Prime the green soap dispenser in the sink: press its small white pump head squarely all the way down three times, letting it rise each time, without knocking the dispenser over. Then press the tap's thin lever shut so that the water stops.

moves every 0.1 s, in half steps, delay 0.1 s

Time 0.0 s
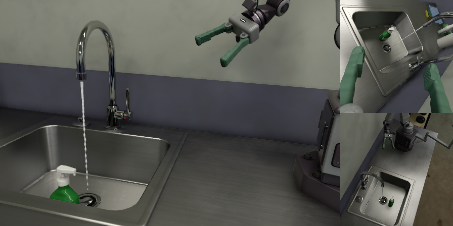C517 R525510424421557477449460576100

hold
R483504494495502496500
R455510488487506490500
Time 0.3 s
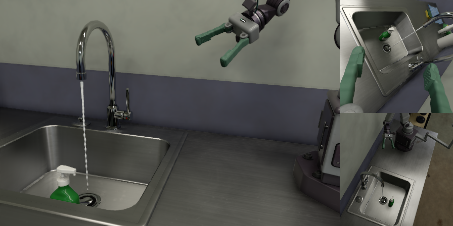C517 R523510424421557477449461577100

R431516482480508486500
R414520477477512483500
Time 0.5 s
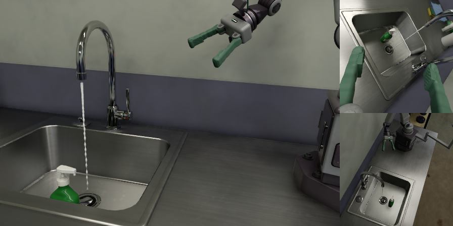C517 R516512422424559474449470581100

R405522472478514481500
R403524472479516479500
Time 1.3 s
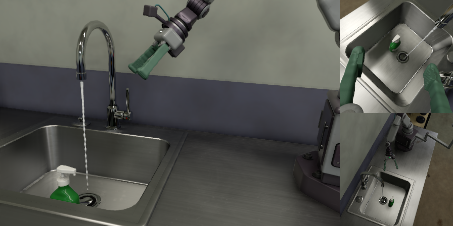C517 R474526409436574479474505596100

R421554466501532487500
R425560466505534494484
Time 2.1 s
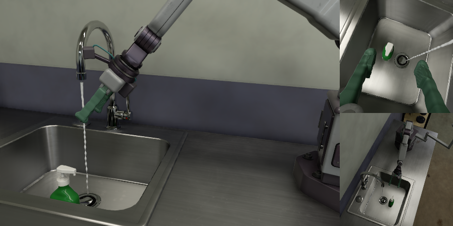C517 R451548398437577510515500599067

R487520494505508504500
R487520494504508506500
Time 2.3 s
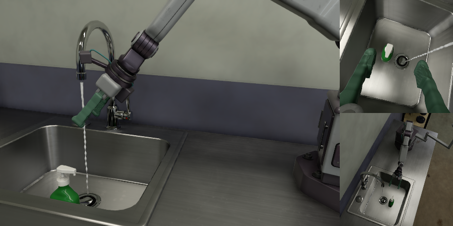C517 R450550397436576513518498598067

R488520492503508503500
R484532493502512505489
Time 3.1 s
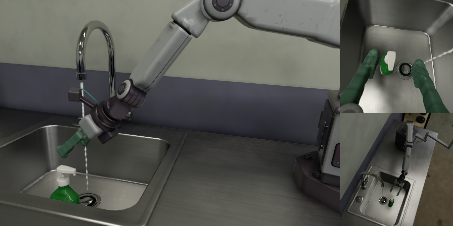C517 R441568395430566528537500593056

R500500500500500500500
hold
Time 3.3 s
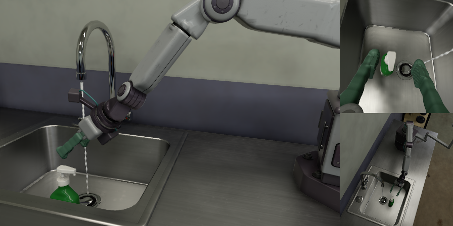C517 R441568395430566528537500593056

R496502500500500500460
R480510504500500500460
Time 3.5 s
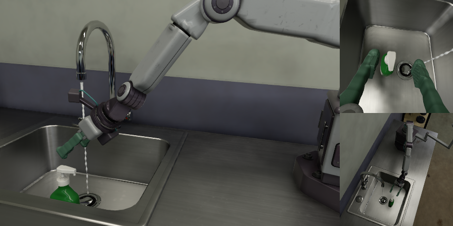C517 R441568395430566528537500593055

R470518508500500500460
R467524509500500500460
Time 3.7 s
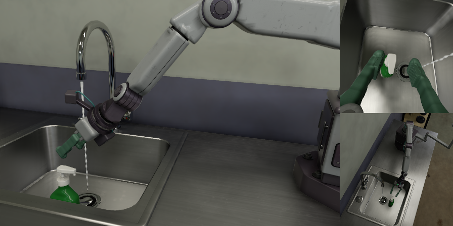C517 R438570396431566528538500593022

R471526507
R475526506
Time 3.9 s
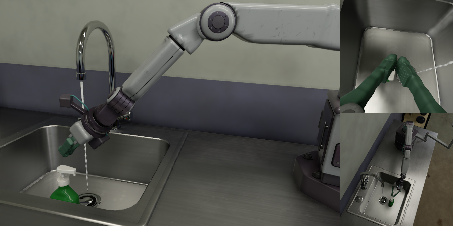C517 R435573397431566528538500593000

R480528504
R488528503
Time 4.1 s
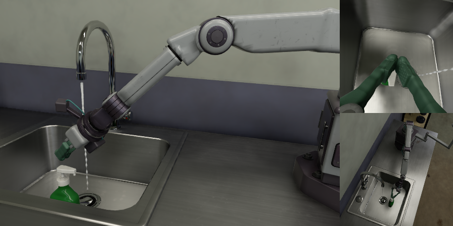C517 R433576397431567528538500593000

R495526502
R500526500
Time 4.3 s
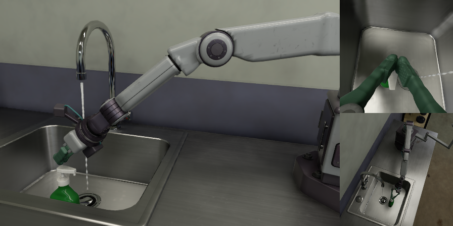C517 R432579398431567528538500593000

R503526499
R503526499
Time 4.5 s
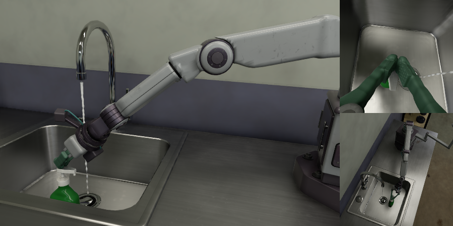C517 R432582398431566528538500593000

R504524500
R504516500
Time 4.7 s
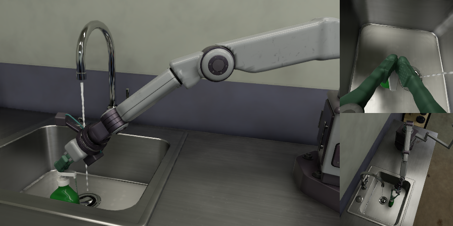C517 R432584398431566528538500593000

hold
hold
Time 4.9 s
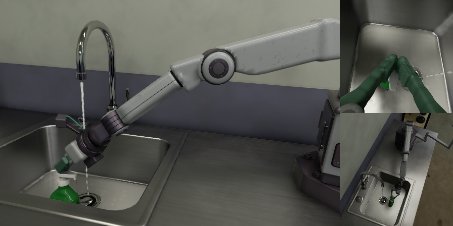C517 R432584398430566528538500593000

hold
hold
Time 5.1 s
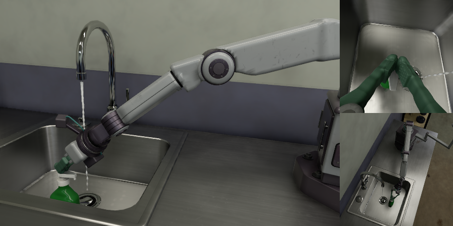C517 R432584398430566528538500593000

hold
hold
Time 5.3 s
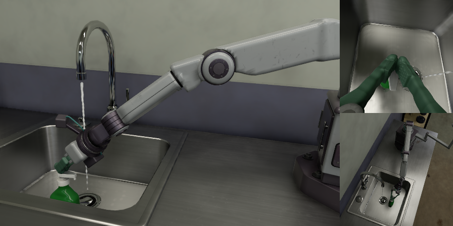C517 R432584398430566528538500593000

hold
R504514500
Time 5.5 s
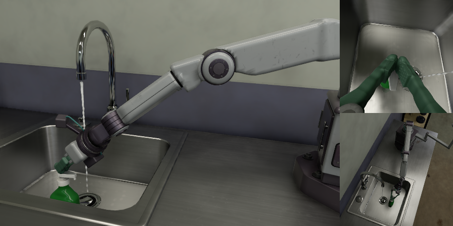C517 R432584398430566528538500593000

R506520501
hold
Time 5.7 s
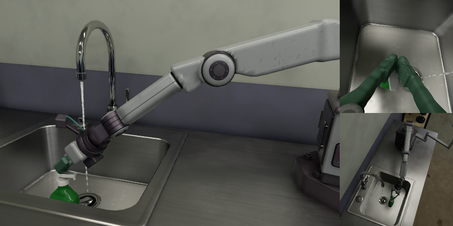C517 R432584398430566528538500593000

R508520501
hold
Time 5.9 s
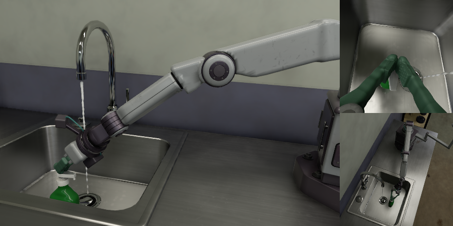C517 R432584398430566528538500593000

hold
R506508501
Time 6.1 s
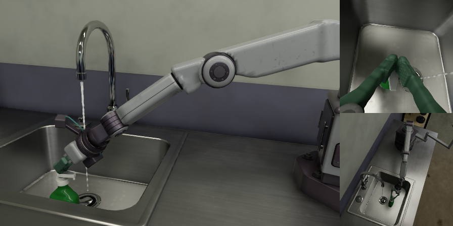C517 R432584398430566528538500593000

R503494499
R500482500500500500500
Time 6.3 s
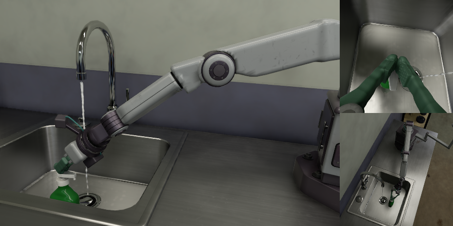C517 R432583398431566528538500593000

R500478500
R500482500
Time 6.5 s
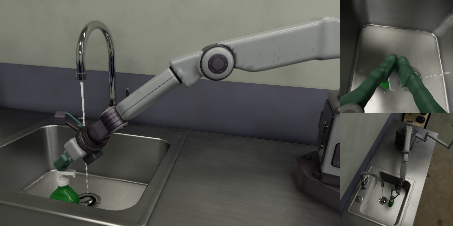C517 R432581398430566528538500593000

R500488500
R500502500
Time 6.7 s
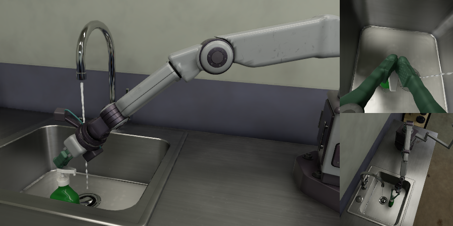C517 R432580398430566528538500593000

R500514500
R500522500
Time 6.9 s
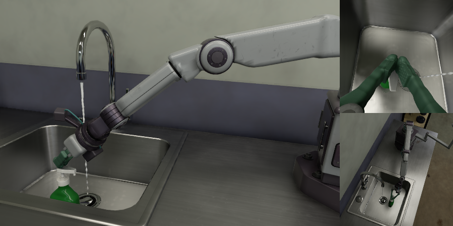C517 R432581398431566528538500593000

R502522501
R504522500
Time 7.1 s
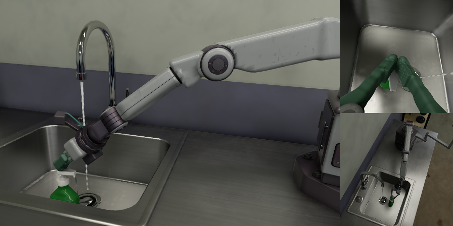C517 R432583398430566528538500593000

R504520500
R504516500
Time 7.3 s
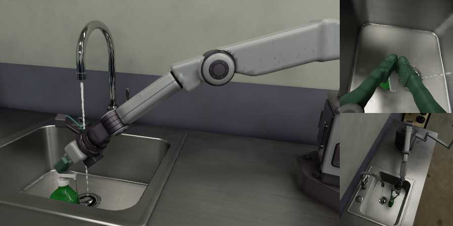C517 R432584398430566528538500593000

R506512501
R504504500
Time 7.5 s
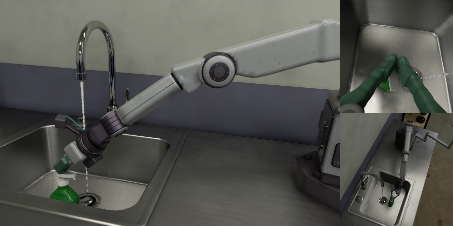C517 R432584398430566528538500593000

R502494501
R500482500
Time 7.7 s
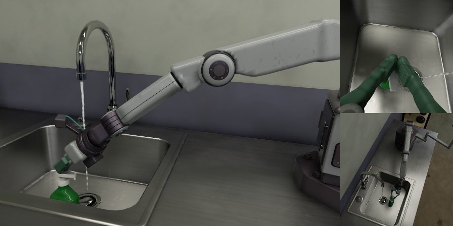C517 R432583398430566528538500593000

R500478500
R500482500
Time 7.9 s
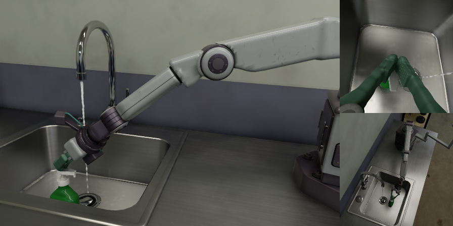C517 R432581398431566528538500593000

R500490500
R500502500
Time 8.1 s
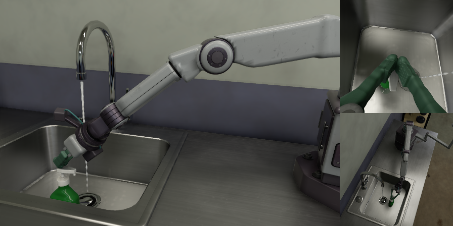C517 R432580398430566528538500593000

R500514500
R500522500
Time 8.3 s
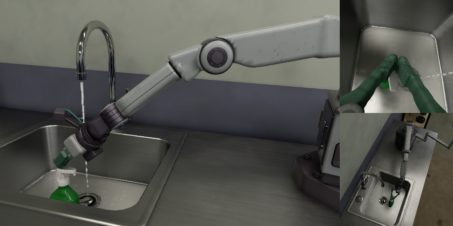C517 R432581398431566528538500593000

R502522501
R504522500
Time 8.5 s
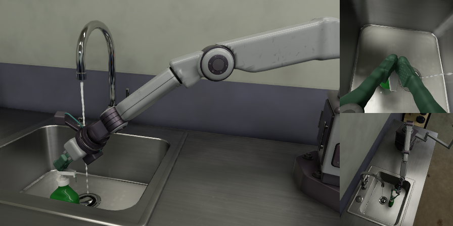C517 R432583398430566528538500593000

R504520500
R506516501
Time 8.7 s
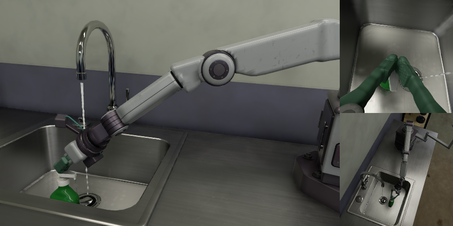C517 R432584398430566528538500593000

R506514501
hold
